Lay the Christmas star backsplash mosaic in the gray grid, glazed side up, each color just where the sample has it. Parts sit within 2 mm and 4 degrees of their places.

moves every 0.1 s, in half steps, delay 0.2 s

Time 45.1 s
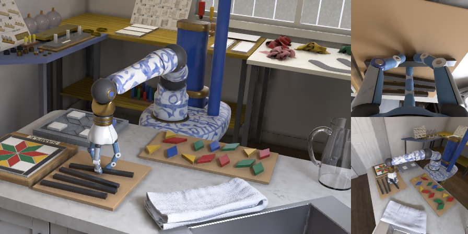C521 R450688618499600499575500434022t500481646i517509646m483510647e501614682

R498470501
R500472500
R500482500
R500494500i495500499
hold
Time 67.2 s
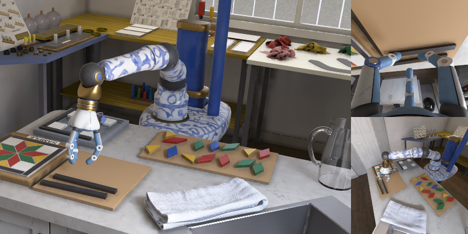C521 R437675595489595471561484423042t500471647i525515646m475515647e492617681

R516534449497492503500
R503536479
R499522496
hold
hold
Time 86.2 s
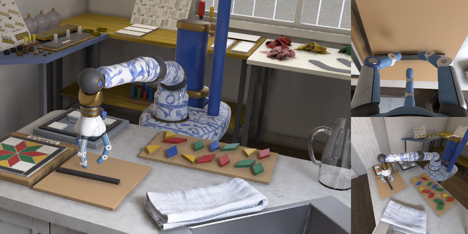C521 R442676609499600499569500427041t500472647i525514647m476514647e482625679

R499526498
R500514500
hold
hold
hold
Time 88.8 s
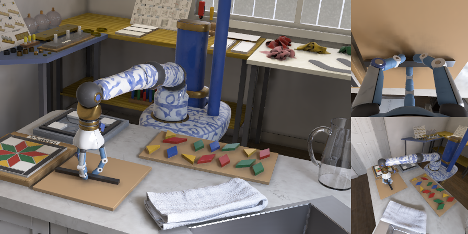C521 R441688608499600499569500428022t500482646i516508646m483510647e484629678

hold
R501496502
R501488502
R500476500
R500472500
R500474500
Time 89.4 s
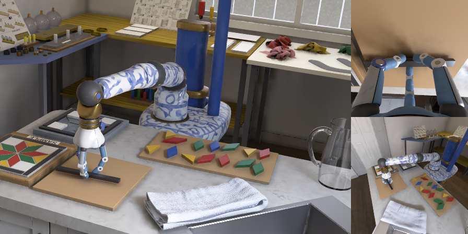C521 R441685608499600499569500428021t500482646i516508646m483510647e483628678

R500482500
hold
hold
Ri493499497m507495497
R501496502
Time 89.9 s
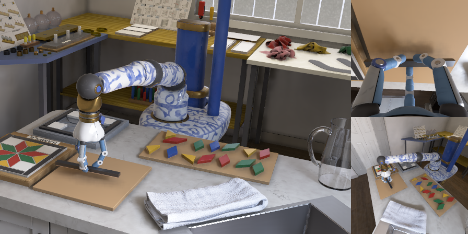C521 R441682608499600499569500428021t500482646i516509646m483510647e482628678

R501484502
R499472508i494496498
R495468534498500501500e549452508
R494470563e580426515
R495476589e580418525
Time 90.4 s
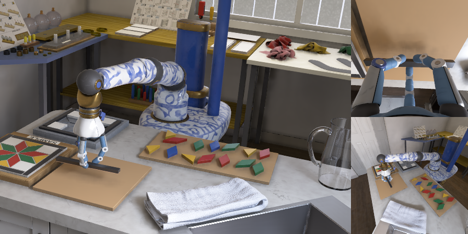C521 R441677611499600499569500428021t500482646i515508646m482510647e486623679

R491486603501502502500
R493492607501504502500
R493496607
R493498607503502500500e535448541
R491498606503502500500e530454540
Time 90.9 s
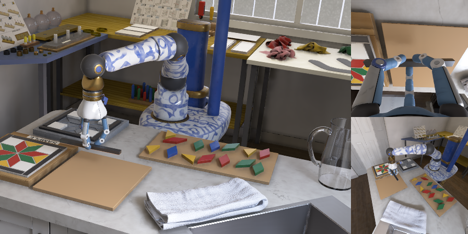C521 R439674640499600498568499427020t500482646i515507647m482510647e503602689

R491498606501504502500e522454544
R491498606e517456547
R491498606502502499500e511460546
R493498604502502499500e505462546
R491498606503502500500e504462550
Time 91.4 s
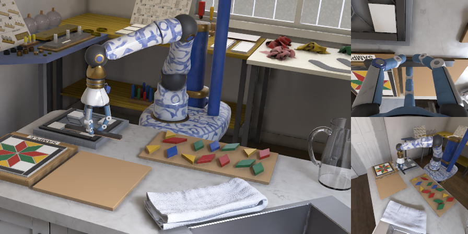C521 R437674666499600497566498425020t500482646i515507646m482510647e509589702

R491498606501504502500i495499498e501464550
R491498606e498466549
R491500606e495470549
R490500604503502500500e492474549
R490500604503504500500e491478548
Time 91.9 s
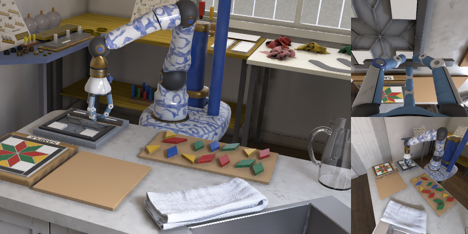C521 R436674695499600497565498424021t500482646i515508647m482510647e509579716

R490504604e491480545
R491508603501502502500e489484539
R490514599e485486534
R492520589501502502500e478488530
R495528558e476494518
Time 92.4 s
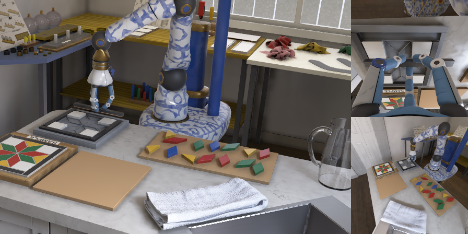C521 R434677725499600496563498422021t500482646i515508647m482510647e505573729

R497530524
R498518507
R498506501
hold
hold
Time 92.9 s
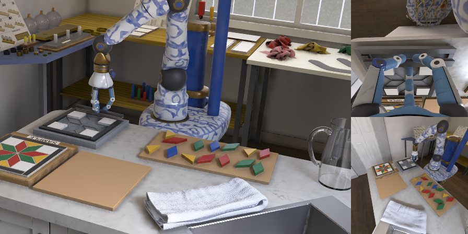C521 R434682731499600497562498422021t500482646i515508647m482510647e501572732

R498508501499500498500
R498516501
R498520501500500497500
R500518500
R498510501
